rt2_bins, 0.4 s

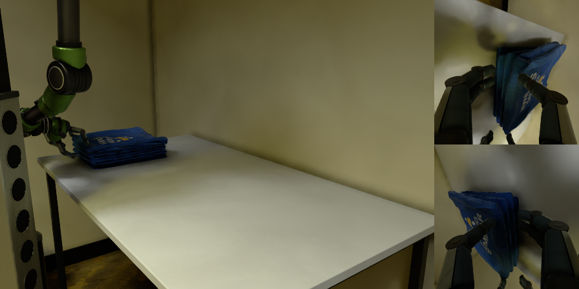R 357 -81 91, 45 -51 -74, -49 55 -67, 39, tips 0 -28 145, 12 27 146, -12 27 146. L 515 58 92, 45 -51 -74, 49 -55 68, 39, tips 0 28 145, 12 -28 147, -12 -27 146. Base. Camera -1068 -769 475, 96 10 -24, 11 -99 -1

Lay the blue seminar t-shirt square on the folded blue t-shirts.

0 122 135 140 138 137 129 177 128 128 128 128 128 128 128 128 128 122 135 140 138 138 128 177 128 128 128 128 128 128 128 128 128 128 128 128
